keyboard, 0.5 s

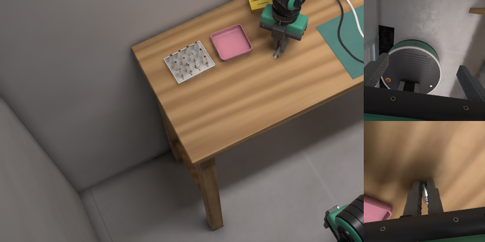R 128 1391 868, -6 99 -11, 90 0 -44, 10. L 213 1257 291, 0 100 0, -43 0 90, 110. Camera 2186, -9 90 43, 100 10 0

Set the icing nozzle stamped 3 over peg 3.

R> a6 r31 s3 i6 q6 l3 x2
